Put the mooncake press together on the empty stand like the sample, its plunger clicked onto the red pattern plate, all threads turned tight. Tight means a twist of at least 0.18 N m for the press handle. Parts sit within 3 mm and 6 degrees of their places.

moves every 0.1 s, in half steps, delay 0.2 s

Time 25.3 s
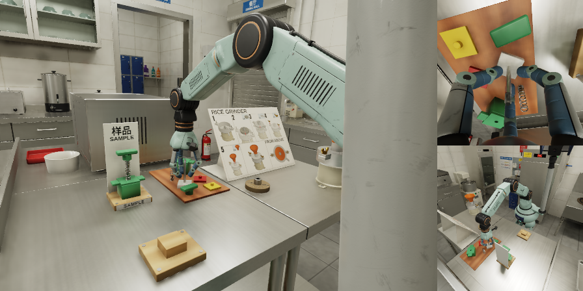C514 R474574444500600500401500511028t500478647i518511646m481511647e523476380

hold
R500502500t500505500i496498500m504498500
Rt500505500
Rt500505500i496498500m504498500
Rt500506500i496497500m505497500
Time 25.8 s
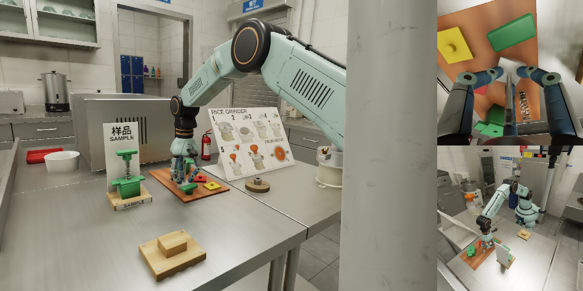C514 R474578444500600500401500511024t500480647i517510647m482510647e522478381

Rt500505500i496497500
Rt500506500i496497500m505497500
Rt500506500i495498500m505497500
Rt500506500i499500500m505497500
Rt500506500m505497500
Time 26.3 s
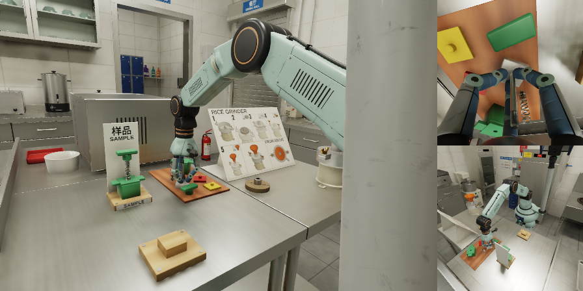C514 R474578444500600500401500511010t500488647i512506647m489507647e522478381

Rt500502499i496499498m503499498
Rt500504497i491495496m507496496
Rt500507495i486493493m511493493
Rt500509495i486492492m513493492
Ri487493492
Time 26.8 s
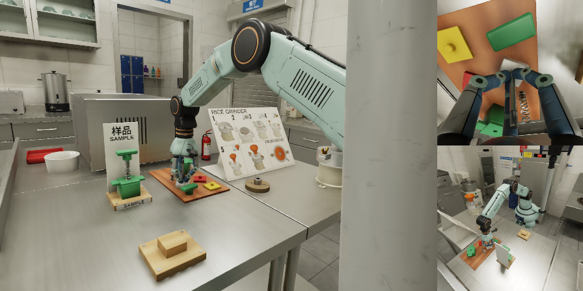C514 R474578444500600500401500511003t500493646i510505647m491504647e522478381

hold
Ri487494493
hold
R501498501
R510478513
R523458525
R539458543500502500500
R553466557500504500500
R550476555500504500500
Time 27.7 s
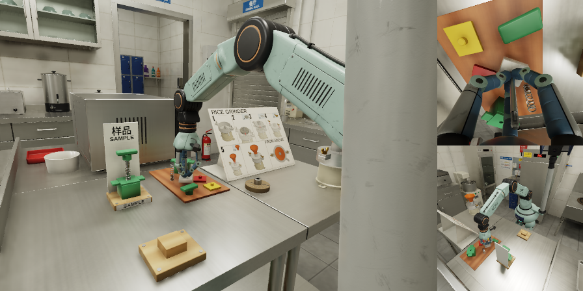C514 R477572448500600500401500511002t500494646i510505646m492504646e524477381

R537484542
R520492522
hold
hold
hold
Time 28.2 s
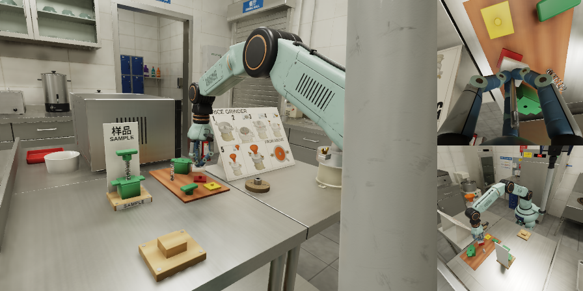C514 R487568459500600500401500513002t500494646i510505646m492504646e529480386

R503516500496502499500t500507496m513495493
R506532500493502499500
R506534500
R503524500
R501522499
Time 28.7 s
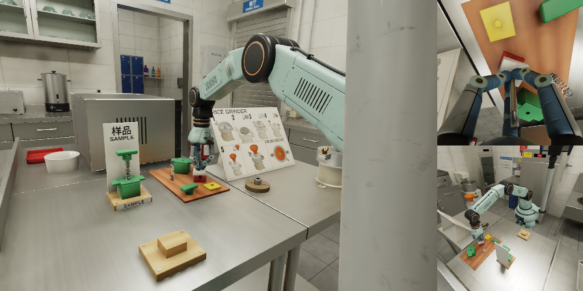C514 R488572459501600497401501514002t500494646i510505646m492504646e528483388

R500522500
R500522500
R500524500i485495492m512496493
R500524500
R500522500t500508496i486494493m512494493
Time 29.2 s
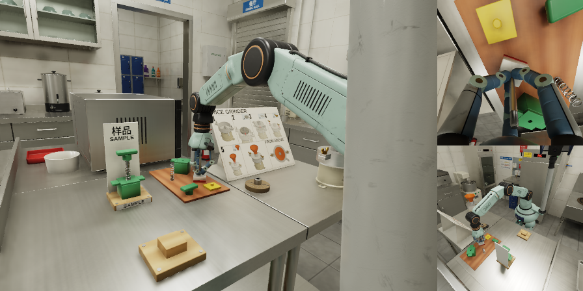C514 R488576459500600498401500514002t500493646i511504646m492503646e528485389

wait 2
R500490497
R498460484
R494442452499494499500
R491446415499486499500
R488462395500484500500
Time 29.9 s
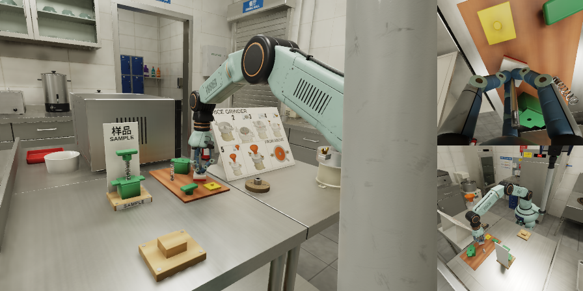C514 R488573458500600497401501514002t500493646i510504646m491503646e529482387

R488474390500484500500
R488482390499484499500
R488486390499484499500
R486490388497482500500
R487492387497482500500
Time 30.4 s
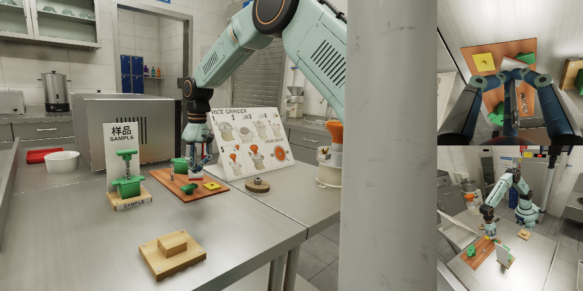C514 R485563431501600498400501500002t500493646i510504646m491503646e531460370

R487494387499484499500
R486494388499484499500
R488494390497482500500
R486494391499482501500
R486494391499484501500
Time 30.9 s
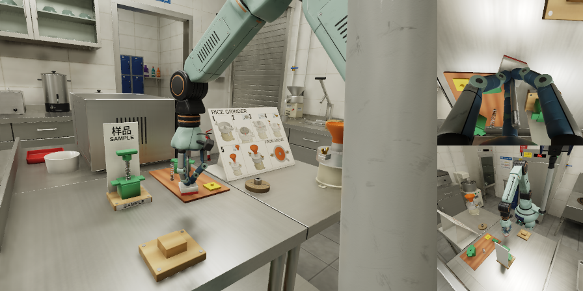C514 R482561401502600498401502485002t500493646i510504646m491503646e534447354

R486494388497482500500
R488496390499482499500
R488500398499480499500
R491508424497480500500
R494514458497480500500
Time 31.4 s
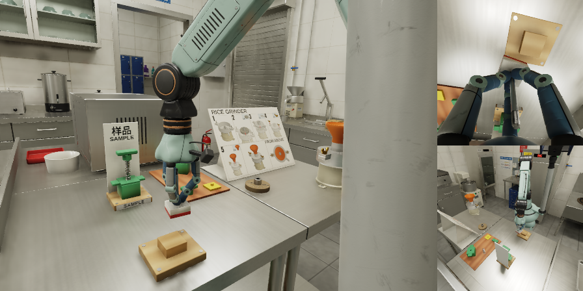C514 R479560371502600498405502468002t500493646i510504646m491503646e537440342

R497512483
R499504496
hold
hold
R501514499497498500500m513495493
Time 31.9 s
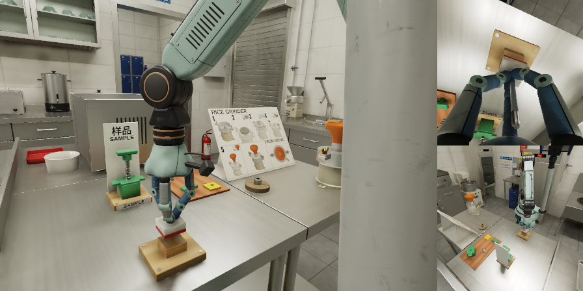C514 R478562359503600498410502456002t500493646i510504646m491503646e537440339

R504528499496496501500
R503528500
R501520499500498500500
hold
R500502500
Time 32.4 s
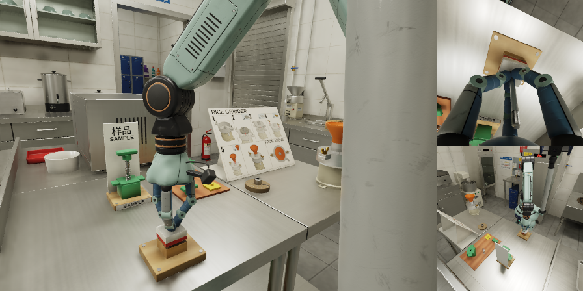C514 R478567359503600496411500455002t500494646i510504646m492504646e534441340

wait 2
R500502500t500504498i493496497m507497497
Rt500501500i499500500m501500500
Rt500498500i502501500m498501500
Rt500496500i504502500m496502500
Rt500492500i505504500m494504500
Rt500491500i505504500m494505500
Rt500491500i505504500m494505501
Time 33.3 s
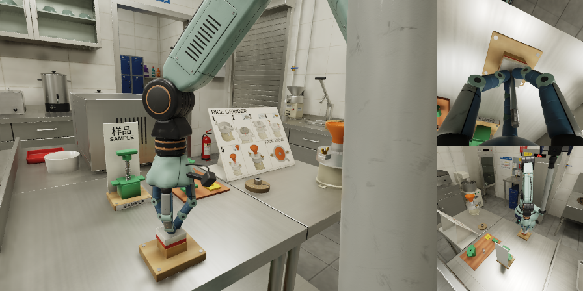C514 R478568359503600496411500454007t500491646i513505646m490505646e534441340

Rt500493501i503504500m495504501
R500484500t500482500i511508500m485510501
R500454500t500476500i519512500m472517500
R500424503501500504500t500474500i523513500m474515500
R501406507503502508500t500484500m484509500
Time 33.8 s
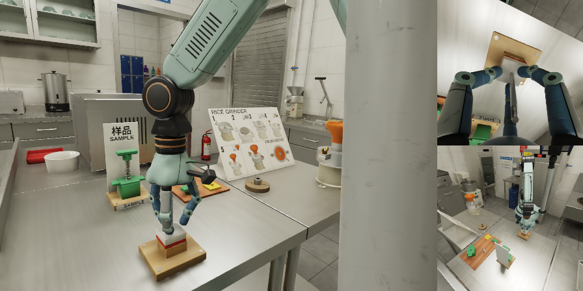C514 R478565359503600496411501454036t500473646i522513646m478513646e534441340

R500410525509510520500m494503500
R498432557516518532500m499500500
R498456579520524539500
R499478586522528541500
R498492588526528542500
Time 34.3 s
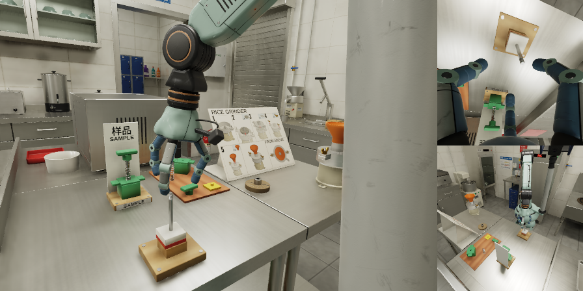C514 R477544367484599505408487462080t500452646i541524646m458524646e552434333

R497502589527528544500
R495506591526528542500
R497512595527528541500
R498514599527528541500
R498516605526528539500
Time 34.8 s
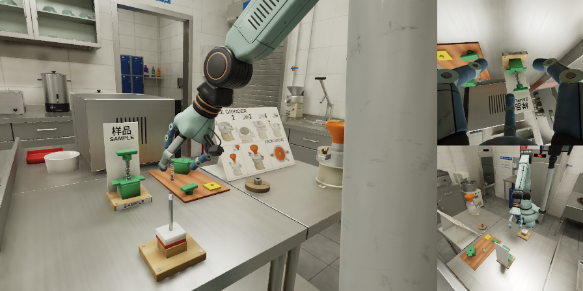C514 R475542392453582533412457480081t500452646i542524646m458524646e558433331

R497518606520528534500
R497520606516528530500
R494522606509526523500
R493522605502524516500
R491522606493524510500
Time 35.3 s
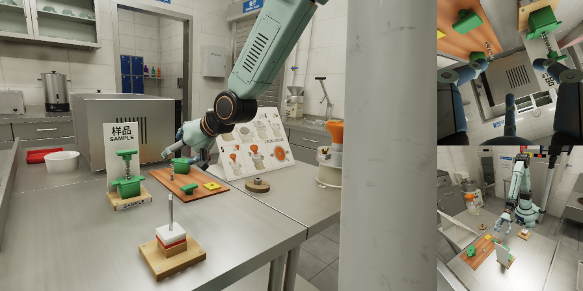C514 R473546421442557559426434491081t500452646i542524646m458524646e547439345

R491524606482522504500
R488526606472522497500
R490526605465522490500
R490526602457522486500
R491528598453522482500
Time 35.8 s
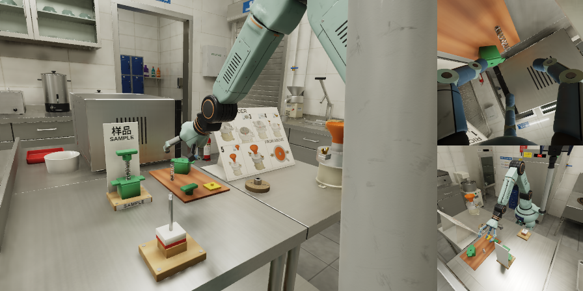C514 R470552450453565561428432517081t500452646i542524646m458524646e538449361

R492528588455520481500
R494526575459518479500
R494522564463516481500
R495520551470512485500
R495516540476510488500
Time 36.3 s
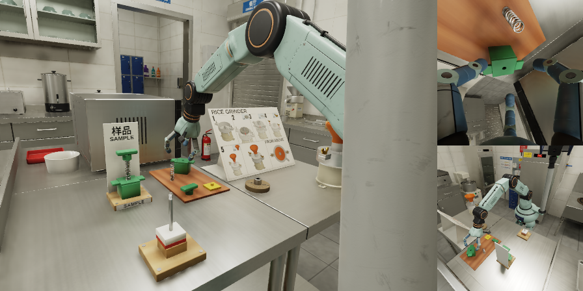C514 R468560472477591535425460553081t500452646i542524646m458524646e529470379

R497508523486506492500
hold
hold
hold
R499500501
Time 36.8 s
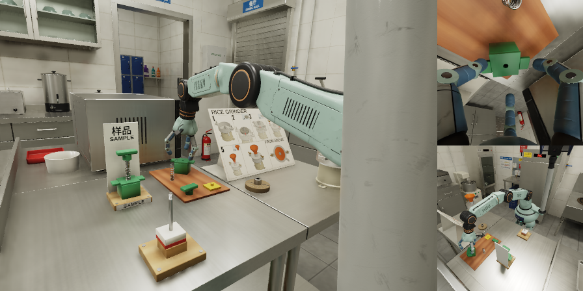C514 R468563478487597522426476563081t500452646i542524646m458524646e522497391

hold
R500510500
R501532499499502499500
R501548499t500505500i496497500m504498500
R500550500
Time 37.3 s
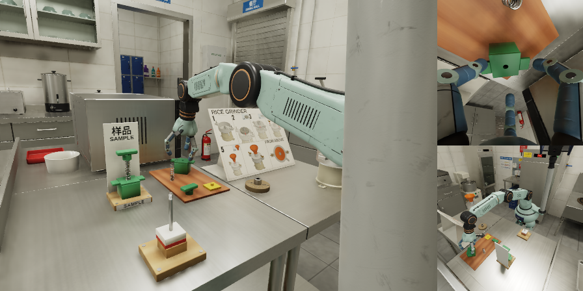C514 R468565478487597522426475563081t500452646i542524646m458524646e522497391

R500536500t500505500i496497500m504498500
R500520500t500501500i498499500
Rt500506499i492496499m508495499
Rt500501500i498499500m502499500
Rt500507499i492496499m507496499
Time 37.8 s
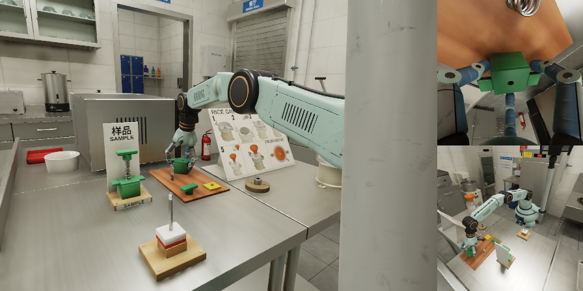C514 R468575478487597522426476563071t500457646i538521646m462522646e522500392

Rt500512498i486492497m513493497
Rt500517496i480488494m520489494
Ri482487493m516491494
Rm515491495
Rt500515496m515492495
